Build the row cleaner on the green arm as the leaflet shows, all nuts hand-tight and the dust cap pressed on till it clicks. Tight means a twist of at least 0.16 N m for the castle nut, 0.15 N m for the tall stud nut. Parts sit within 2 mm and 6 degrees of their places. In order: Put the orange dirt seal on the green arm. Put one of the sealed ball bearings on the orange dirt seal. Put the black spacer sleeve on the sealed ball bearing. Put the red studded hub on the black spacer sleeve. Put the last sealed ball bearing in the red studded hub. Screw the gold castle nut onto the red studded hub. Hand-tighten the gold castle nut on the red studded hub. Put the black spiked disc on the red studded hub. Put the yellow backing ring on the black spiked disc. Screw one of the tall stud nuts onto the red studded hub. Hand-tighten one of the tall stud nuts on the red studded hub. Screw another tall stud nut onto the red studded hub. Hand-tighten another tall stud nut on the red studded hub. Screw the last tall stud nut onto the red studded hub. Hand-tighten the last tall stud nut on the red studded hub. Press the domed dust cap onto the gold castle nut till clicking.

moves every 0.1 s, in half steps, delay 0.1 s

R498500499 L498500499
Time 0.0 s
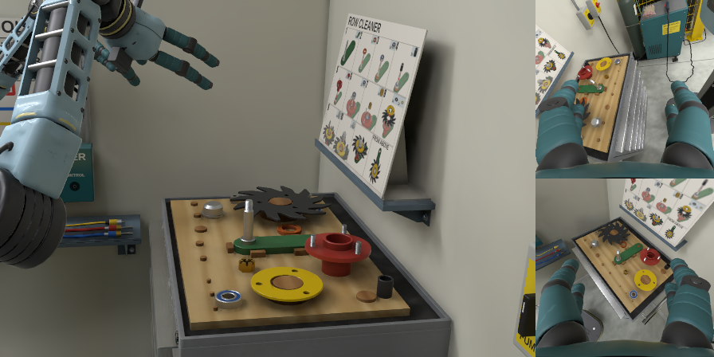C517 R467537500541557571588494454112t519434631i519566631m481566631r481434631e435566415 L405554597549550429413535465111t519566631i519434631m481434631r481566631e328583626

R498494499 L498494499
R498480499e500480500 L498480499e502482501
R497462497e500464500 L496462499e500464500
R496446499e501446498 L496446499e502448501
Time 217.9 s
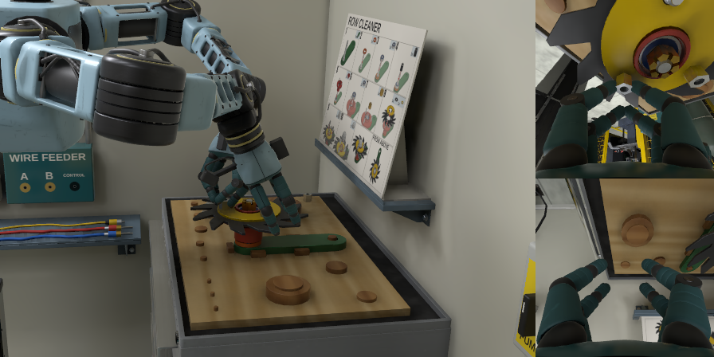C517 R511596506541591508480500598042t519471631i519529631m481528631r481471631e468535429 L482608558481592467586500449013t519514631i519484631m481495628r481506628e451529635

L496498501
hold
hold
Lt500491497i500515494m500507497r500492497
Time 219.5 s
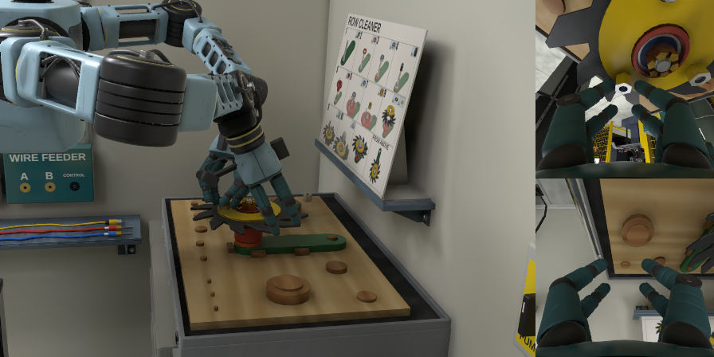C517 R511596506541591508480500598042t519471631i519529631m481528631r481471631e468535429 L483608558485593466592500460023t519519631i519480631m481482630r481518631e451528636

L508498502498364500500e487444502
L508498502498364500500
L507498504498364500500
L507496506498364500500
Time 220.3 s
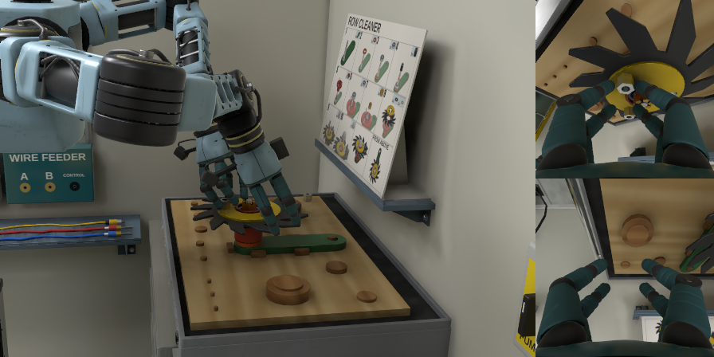C517 R511596506541591508480500598042t519471631i519529631m481528631r481471631e468535429 L488608560536593488532500595023t519519631i519480631m481481631r481519631e452521632

L495498513500362500500e540524435
L494498511500362500500e535530438
L490500510500362500500e530534443
L486500509500362500500e523532448
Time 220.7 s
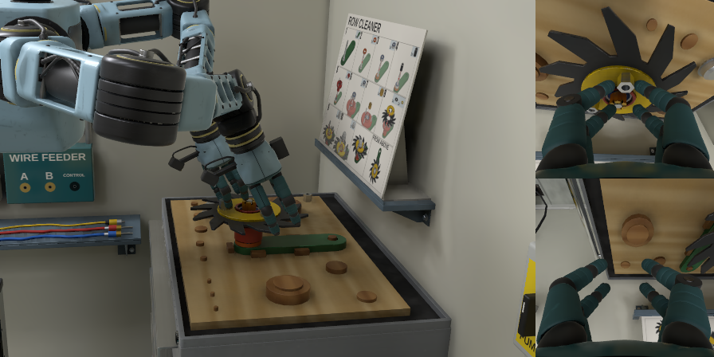C517 R511596506541591508480500598042t519471631i519529631m481528631r481471631e468535429 L488607563533592518451501587023t519520631i519480631m481481631r481519631e458525622

L484500509500364500500
L482500507500364500500
L483498503500364500500
L484500501500364500500e505530487
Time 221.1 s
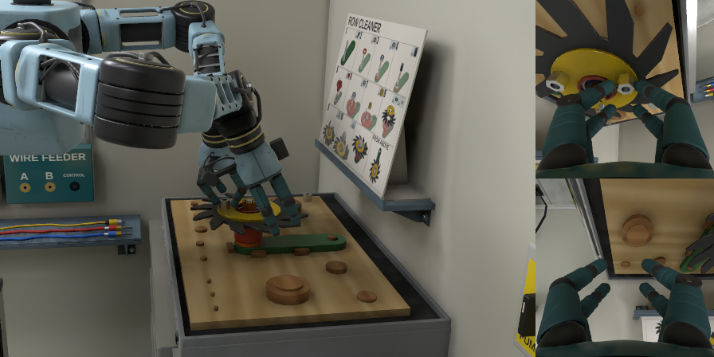C517 R511596506541591508480500598042t519471631i519529631m481528631r481471631e468535429 L485607565508593537402500521023t519519631i519480631m481481631r481519631e462531614

L484500497500366500500e500522500
L484500497500366500500
L487500493500364500500
L489500492500370500500
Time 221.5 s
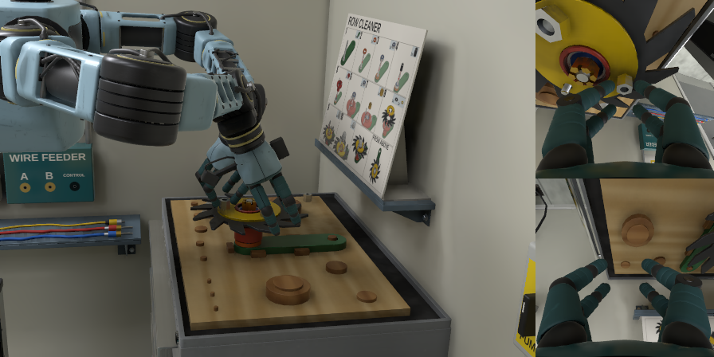C517 R511596506541591508480500598042t519471631i519529631m481528631r481471631e468535429 L482607564478593531419500441023t519519631i519480631m481481631r481519631e462535614

L493498494500390500500
L493498494500418500500t500494500i500506500m500504500r500495500e488506530
L495500497500452500500i500501500
Lt500494500m500504500
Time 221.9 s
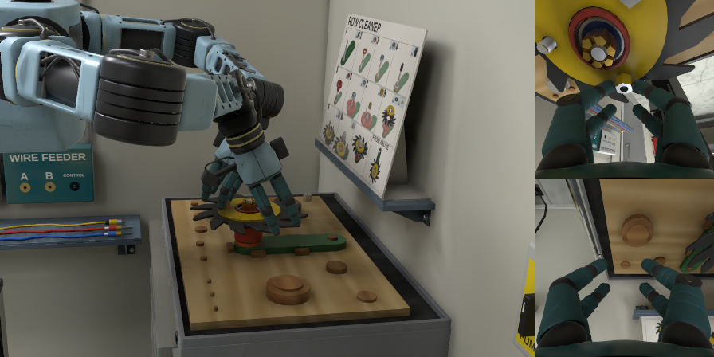C517 R511596506541591508480500598042t519471631i519529631m481528631r481471631e468535429 L481607562464592511471500404023t519519631i519480631m481481631r481519631e460539619

L498500500500494500500t500499499m500504500r500495500
Lm500504500r500496500
Lm500504500
L497498504t500496499i500506498m500503499r500497499
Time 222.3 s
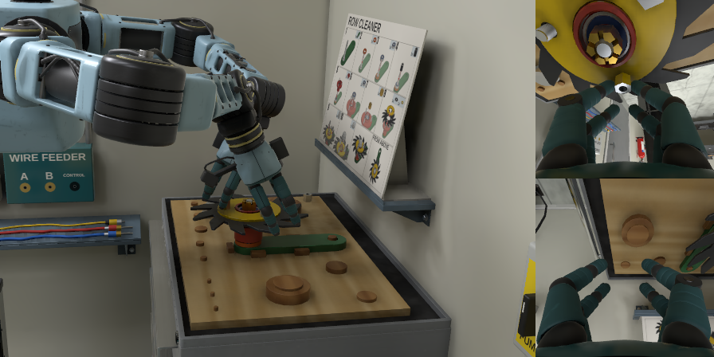C517 R511596506541591508480500598042t519471631i519529631m481528631r481471631e468535429 L480608561462592506485500401018t519515631i519481632m481486631r481513631e459539620

Lt500491497i500513495m500509496r500491495
Lt500487495i500519492m500515493r500484492
Lt500487495i500519492m500515493r500485492
L497498504500510500500t500487495
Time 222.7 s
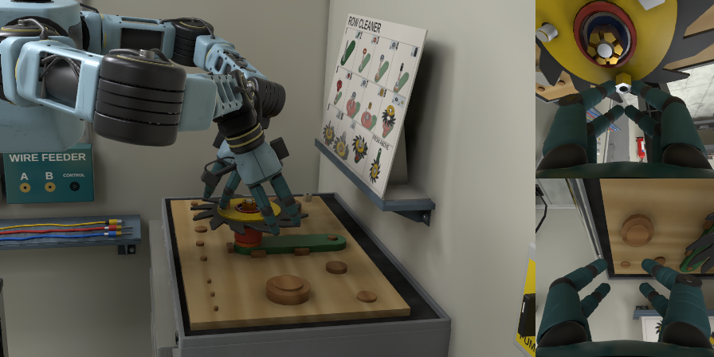C517 R511596506541591508480500598042t519471631i519529631m481528631r481471631e468535429 L480608562462592506485500401014t519513631i519483631m481493628r481506628e459539620

L498498508500548498500m500510495r500489495
L500498510500588498500
L504500511500616498500e514486462
L506498511500626500500e513478464
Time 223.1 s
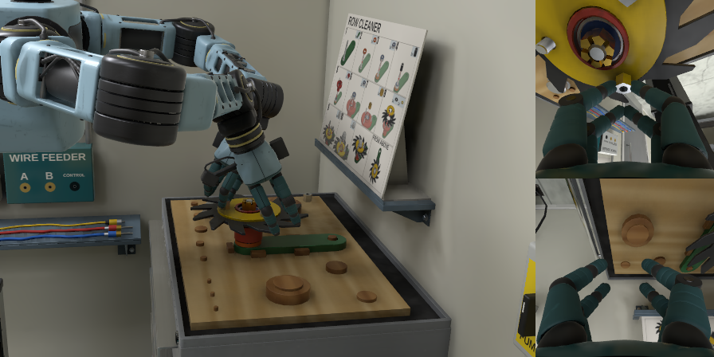C517 R511596506541591508480500598042t519471631i519529631m481528631r481471631e468535429 L480608562464593512469500405013t519513631i519483630m481494628r481505628e460538618

L508498510500628500500
L511498508500628500500
L513498505500628498500
L514498503502628498500e500474500
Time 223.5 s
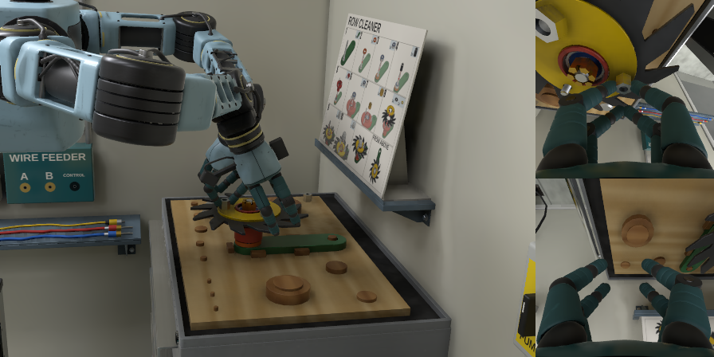C517 R511596506541591508480500598042t519471631i519529631m481528631r481471631e468535429 L482608565485593535408500461013t519513631i519484630m481494628r481505628e462535613

L513498498500628498500e496470509
L513500497500626500500e492466521
L511500494500626500500e487468532
L512498492500626500500e481470541
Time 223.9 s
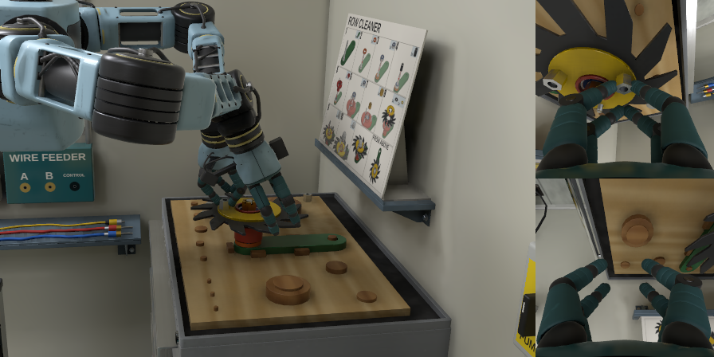C517 R511596506541591508480500598042t519471631i519529631m481528631r481471631e468535429 L485608565515592535408500538013t519513631i519484630m481494628r481505628e461530615

L508500489500628500500e478472549
L506500489500628500500e470474555
L503498486500628500500e468474557
L501498486498628500500e461478561
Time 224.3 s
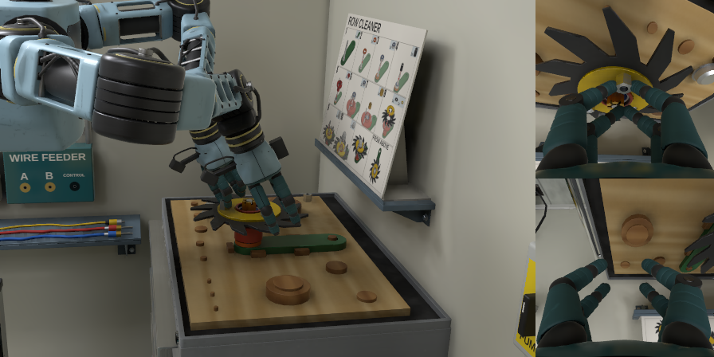C517 R511596506541591508480500598042t519471631i519529631m481528631r481471631e468535429 L488608563535592515462500592013t519513631i519484630m481494628r481505628e458524623

L497498487498628500500e459478559
L494500489498628500500e461478551
L490500488500628500500
L488498489500626500500
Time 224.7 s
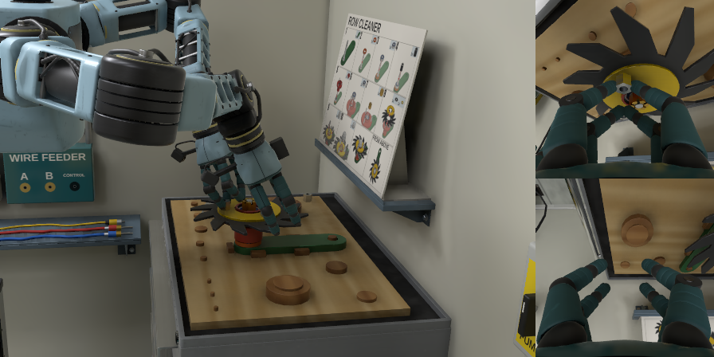C517 R511596506541591508480500598042t519471631i519529631m481528631r481471631e468535429 L488608560535592485539500592013t519513631i519484630m481494628r481505628e451520633

L487498491500628500500
L487498493498628498500
L484498497498628498500
L482498498498624500500
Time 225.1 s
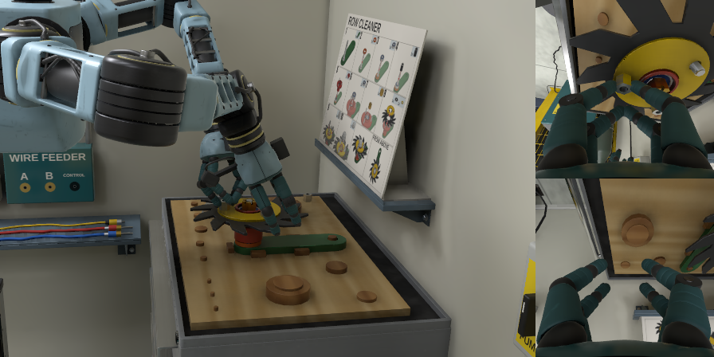C517 R511597506541591508480500598042t519471631i519529631m481528631r481471631e468535429 L486608558514593465592500538013t519513631i519484630m481494628r481505628e448519636

L484498501498606500500e514540493
L487498502498580500500
L489498502500546500500
L492498500500520500500
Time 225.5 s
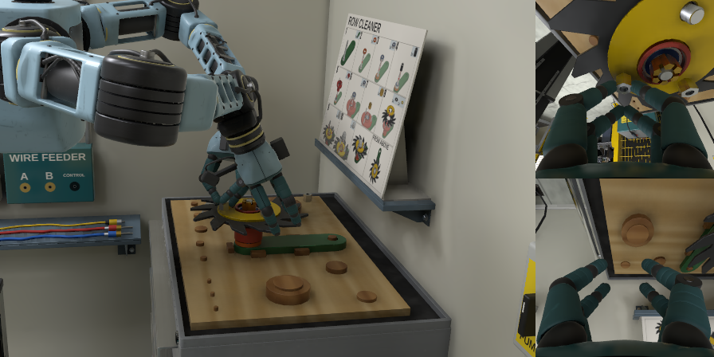C517 R511597506541591508480500598042t519471631i519529631m481528631r481471631e468535429 L484608557490592463596500474013t519513631i519484630m481494628r481505628e450526636

L494498501500506500500
hold
Lt499486494i500517494
L496498501
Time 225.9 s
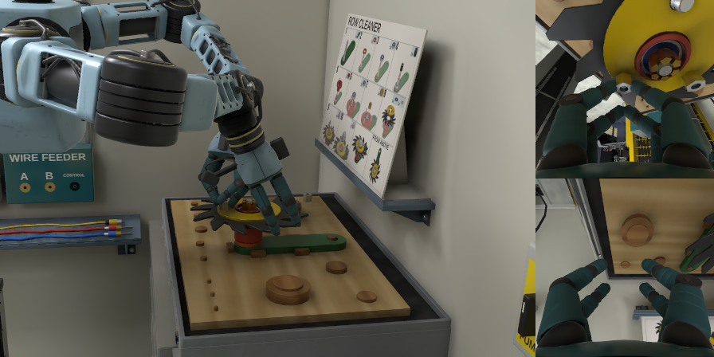C517 R511596506541591508480500598042t519471631i519529631m481528631r481471631e468535429 L483608557487592464594500465013t519513631i519484630m481494628r481505628e450527636

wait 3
Lt500489496i500514495m500508496r500491496
Lt500496498i500505498m500503498r500497498
Lt500501500i500499500m500499500r500501500
Lt500503500i500497500m500497500r500504500
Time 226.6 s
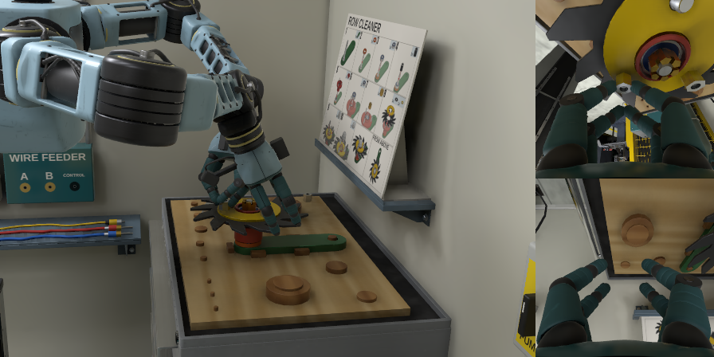C517 R511596506541591508480500598042t519471631i519529631m481528631r481471631e468535429 L483608558486592464594500465014t519514631i519483631m481493628r481505628e450527636

Lt500504500i500495500m500495500r500505500
Lm500496500
Lt500502500i500499500
Li500501500m500496501r500506501
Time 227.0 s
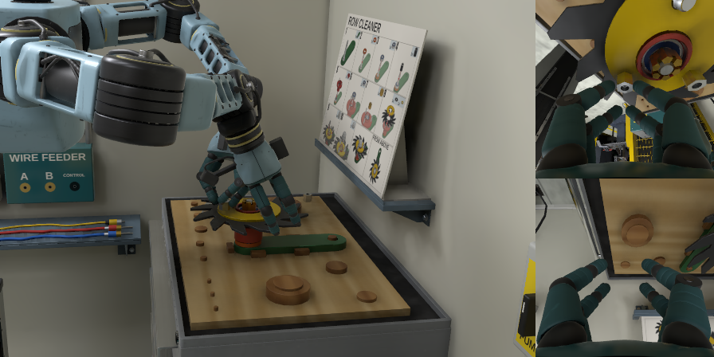C517 R511596506541591508480500598042t519471631i519529631m481528631r481471631e468535429 L483608557487592464594500465022t519518631i519479631m481489628r481509628e450527636

L498500500500496500500t500501500m500495502r500507502
L502500500500458500500m500494502r500507502
L506500501500412498500m500495502r500505502e486464509
L507498504500380498500r500504501
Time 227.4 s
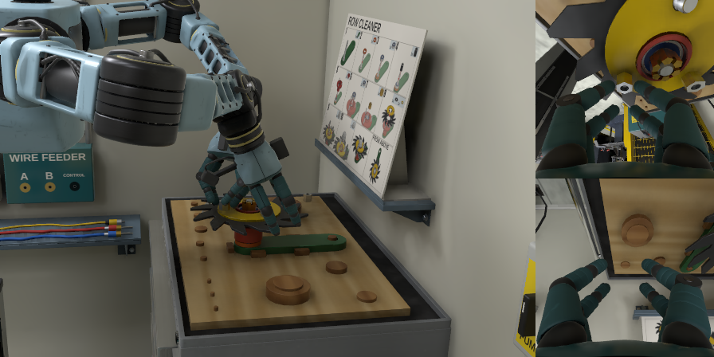C517 R511596506541591508480500598042t519471631i519529631m481528631r481471631e468535429 L483608557489592463596500471023t519519631i519480631m481484630r481515630e450527636

L505498503498368500500m500498501e490458500
L507498504498364502500
L507498506498364502500m500499500
L509498508498362500500
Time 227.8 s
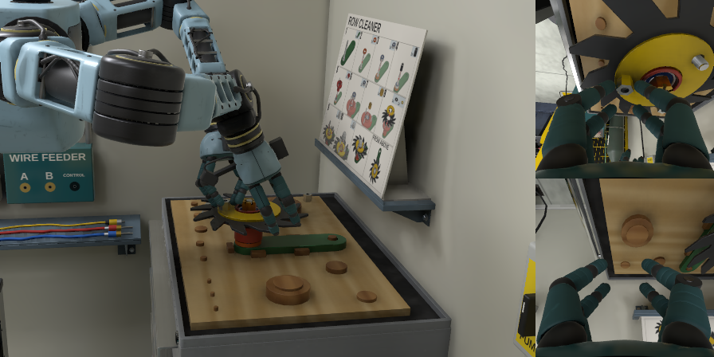C517 R511596506541591508480500598042t519471631i519529631m481528631r481471631e468535429 L486608558518593467589500546023t519519631i519480631m481481631r481519631e448519637

L506498509498362498500
L506498511498362498500
L502498513498362498500
L497498514500362498500e541528439
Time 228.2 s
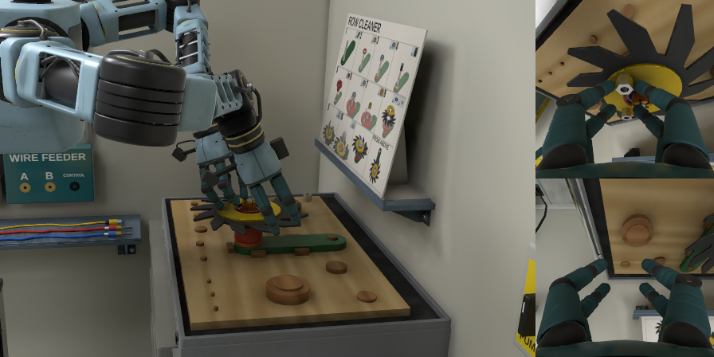C517 R511596506541591508480500598042t519471631i519529631m481528631r481471631e468535429 L488608560537593490526500597023t519519631i519480631m481481631r481519631e452522632

L493498513500362500500e538524434
L491498513500362500500
L489498512500364500500
L486500509500364500500e523530449
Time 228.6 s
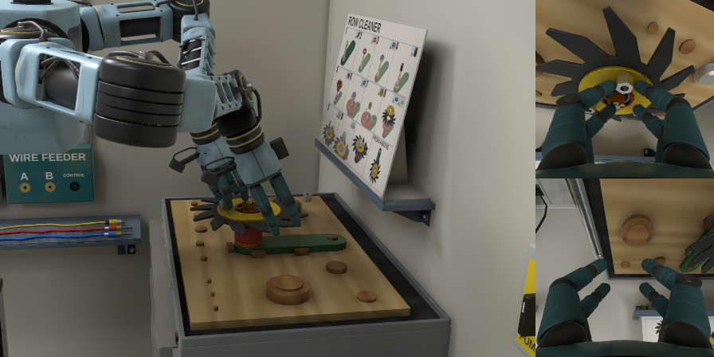C517 R511596506541591508480500598042t519471631i519529631m481528631r481471631e468535429 L487608563532593520445501583023t519519631i519480631m481480631r481519631e459526621

L484500507500364500500e517518457
L483500505500364500500e513522464
L483500503500364500500e508526481
L484498501500364500500e504528493
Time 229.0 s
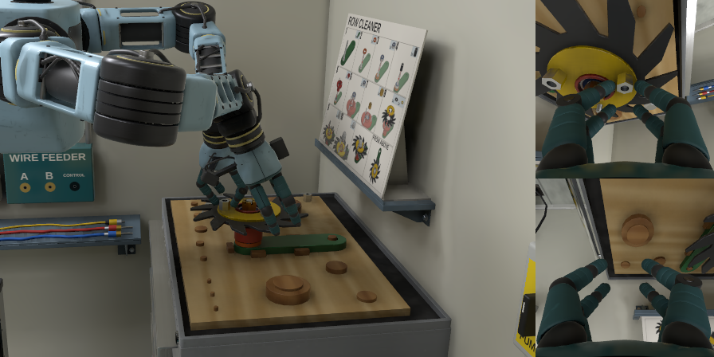C517 R511596506541591508480500598042t519471631i519529631m481528631r481471631e468535429 L485608565506593537401500514023t519519631i519480631m481480631r481519631e462531614

L484500499500366500500e499524504
L487500495500366500500
L489498494500366500500
L490500490500364500500
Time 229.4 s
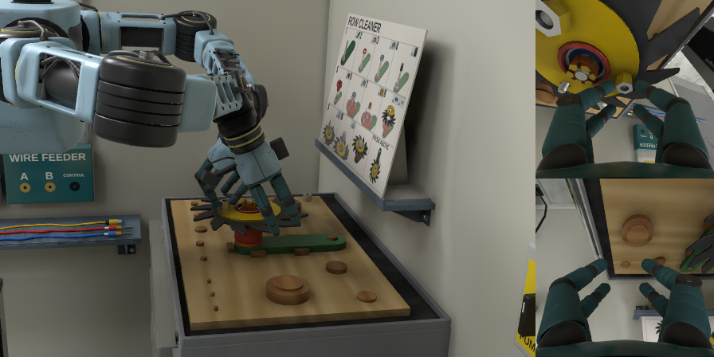C517 R511596506541591508480500598042t519471631i519529631m481528631r481471631e468535429 L482608564476593529423500436023t519519631i519480631m481480631r481519631e462535614

L492500490500366500500
L494500491500384500500e481510545
L497498493500410500500t500496500i500505500m500505500r500496500e482502539
L496498497498446500500t500495500
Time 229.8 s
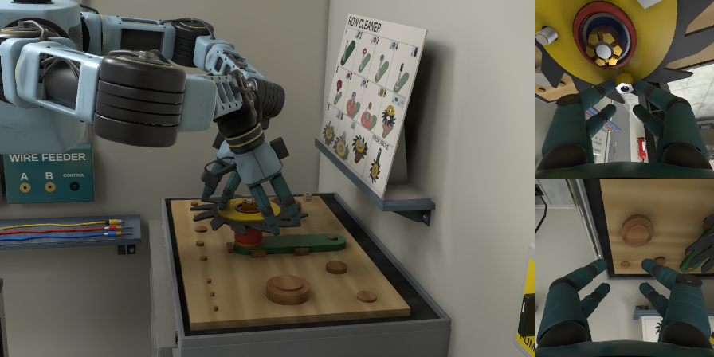C517 R511596506541591508480500598042t519471631i519529631m481528631r481471631e468535429 L480608561462593503492500400023t519519631i519480631m481480631r481519631e459539621

Li500505500m500505500
L498500500500492500500t500501500i500505500m500505500r500496500
Lt500501500i500500499m500505500r500496500
L498500502500500500500i500500499r500496500
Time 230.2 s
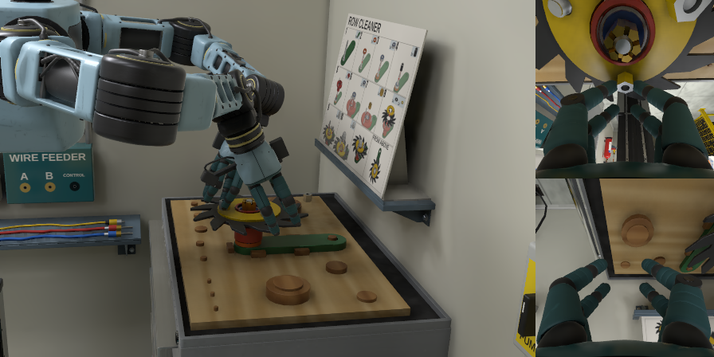C517 R511596506541591508480500598042t519471631i519529631m481528631r481471631e468535429 L480608561463593493516500401016t519517631i519484631m481485631r481516631e457539625

Lt500497499i500505498m500503499r500498499
Lt500489496i500516494m500512494r500488495
Lt500483493i500526488m500521488r500479489
Lt500481491i500529485m500524486r500477487
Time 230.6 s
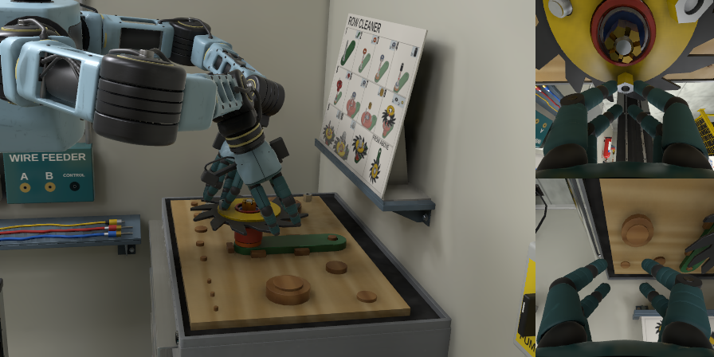C517 R511596506541591508480500598042t519471631i519529631m481528631r481471631e468535429 L480608561462592493517500401015t519516631i519485631m481491630r481511630e457539625

L498498502500506500500m500519489
L497498505500542500500
L498498510500586498500
L500498512500618498500e523488449
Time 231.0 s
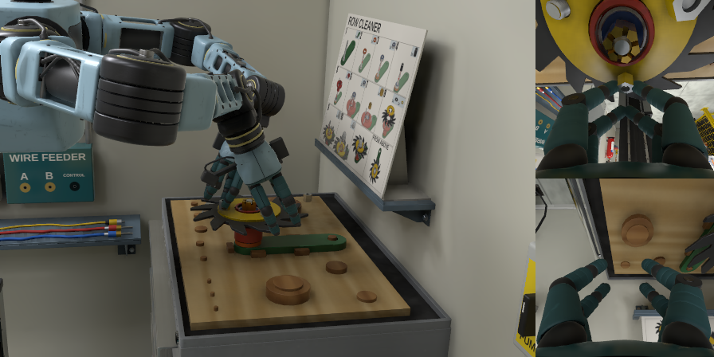C517 R511596506541591508480500598042t519471631i519529631m481528631r481471631e468535429 L480608561462592496509500400012t519515630i519486630m481496628r481506628e458539624

L502498513500630500500e521484449
L504498511502632500500e518480453
L506498509502634500500e511480467
L507498507500634498500e509478477
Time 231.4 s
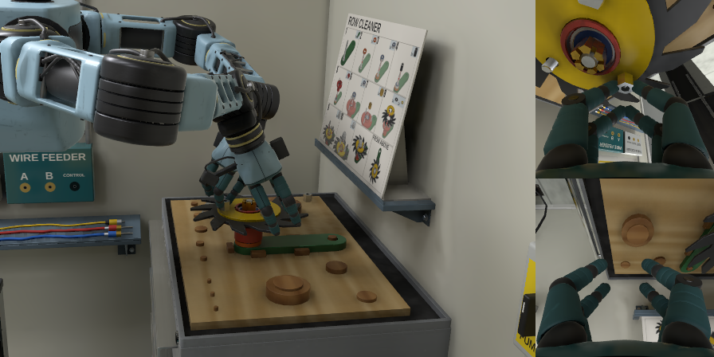C517 R511596506541591508480500598042t519471631i519529631m481528631r481471631e468535429 L481608564470593523439500421012t519515630i519486631m481496628r481506628e461537616

L509498506500634498500e504478489
L509498504500634500500e500474498
L510498502502634500500e496468511
L509498498500634500500e492468521
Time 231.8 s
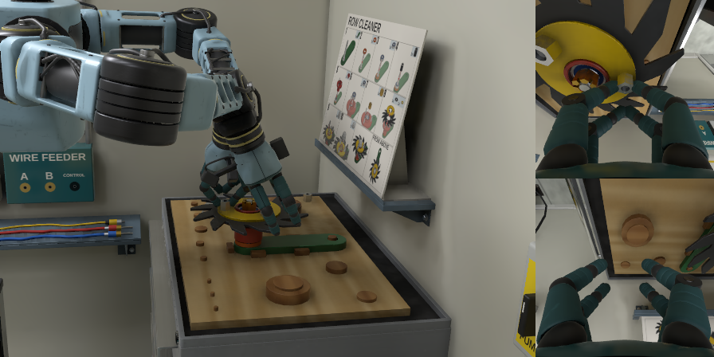C517 R511596506541591508480500598042t519471631i519529631m481528631r481471631e468535429 L484608565497593538400501491012t519515630i519486631m481496628r481506628e462533613

L507498495500632500500e487470532
L506498493500632500500
L506498493502632500500
L502498490502634500500e472472556
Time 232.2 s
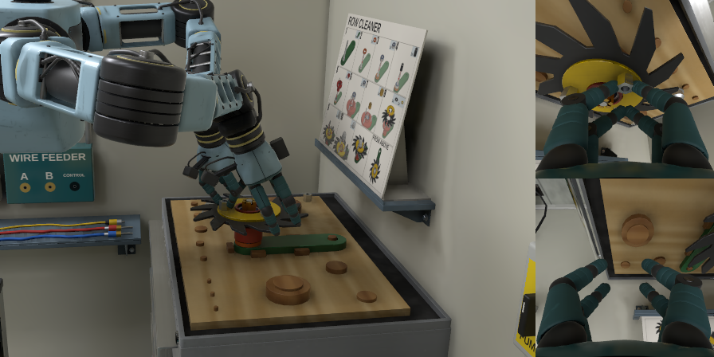C517 R511596506541591508480500598042t519471631i519529631m481528631r481471631e468535429 L487608564526592528425501567012t519515630i519486631m481496628r481506628e460527618

L500498490502634500500e466470558
L496498489500634500500e461472561
L494498491500634500500t500483493i500529484e460476557
L492498490500632502500
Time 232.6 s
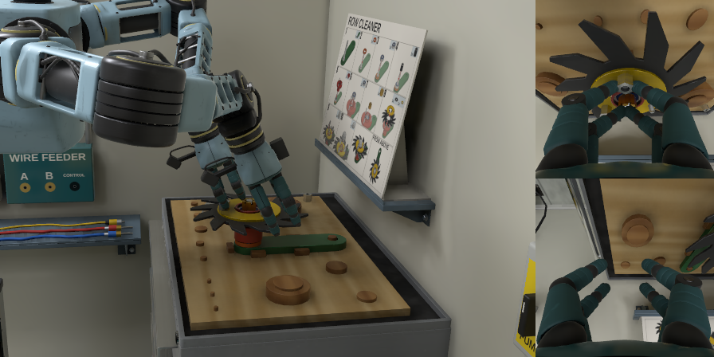C517 R511597506541591508480500598042t519471631i519529631m481528631r481471631e468535429 L488608561539592501498500600012t519515630i519486631m481496628r481506628e455522628

L489498492500632500500
L487498493500632500500
L487498495500634500500
L486498497500634500500
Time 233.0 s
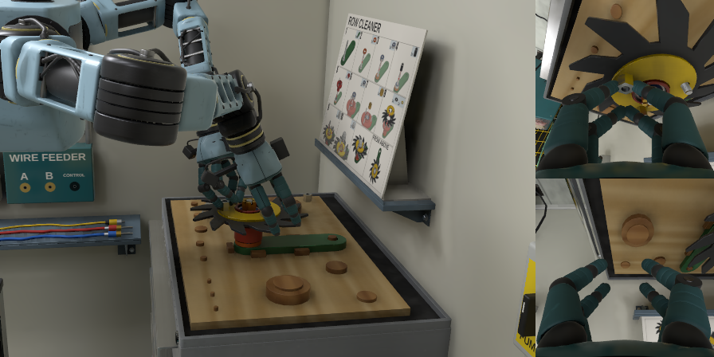C517 R511596506541591508480500598042t519471631i519529631m481528631r481471631e468535429 L487608558527592473572500569012t519515630i519487631m481496628r481506628e449518635

L488498498498630500500
L488498500498612500500
L490498500498588502500
L494498501498554502500
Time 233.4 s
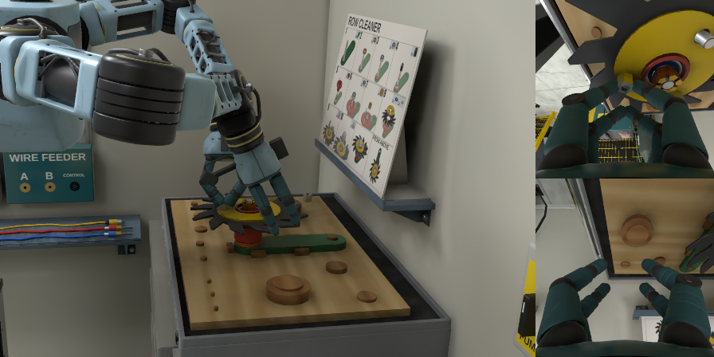C517 R511596506541591508480500598042t519471631i519529631m481528631r481471631e468535429 L484608558503593463600499506013t519515630i519486631m481496628r481506628e448523637

hold
L498498498500510500500
hold
hold
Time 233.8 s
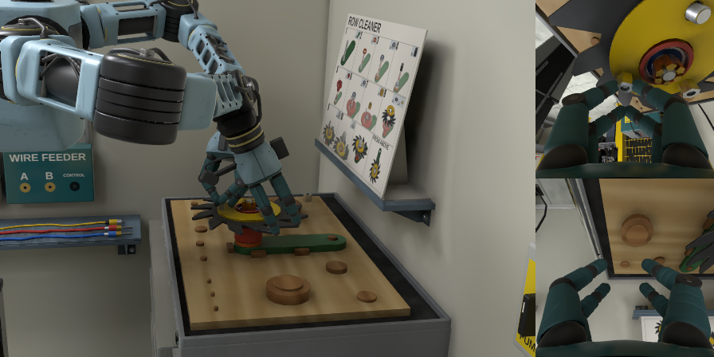C517 R511596506541591508480500598042t519471631i519529631m481528631r481471631e468535429 L483608558490592463597500475013t520515630i519486631m481496628r481506628e449527637

L498500500500510500500i501530483
L496500499500520500500e506502493
L496498499500524500500
L496498499500522500500
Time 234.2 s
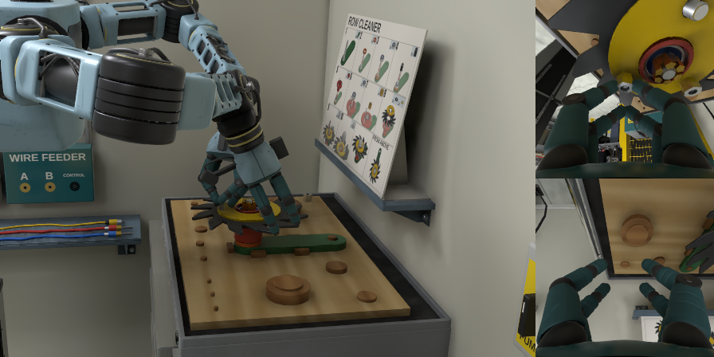C517 R511596506541591508480500598042t519471631i519529631m481528631r481471631e468535429 L483608558488592463595500469013t520515630i519486631m481496628r481506628e450527636

L498498498500514500500t498483493i501530483
Li502530482
L498500498i502531482
Li502531482
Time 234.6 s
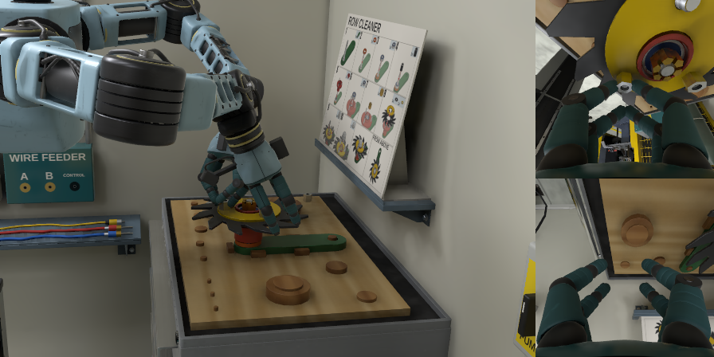C517 R511596507541591508480500598042t519471631i519529631m481528631r481471631e468535429 L482608558485592465592500461013t520515630i519485631m481496628r481506628e451527635

Li502531482
Lt498484493i502531482
L499498496500490500500i502531482
L501498494500472500500i502531482
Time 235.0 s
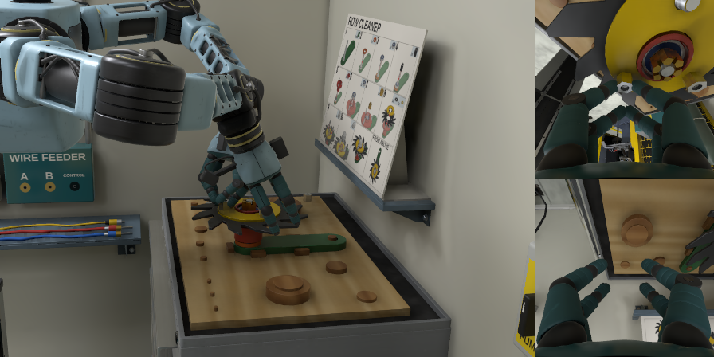C517 R511596506541591508480500598042t519471631i519529631m481528631r481471631e468535429 L482608558485592465592500461013t520515630i519485631m481496628r481506628e451527635

L502498492498464500500i502531482
L502498490498470500500i502531482
Li503531482
L500498492500492500500i503530482
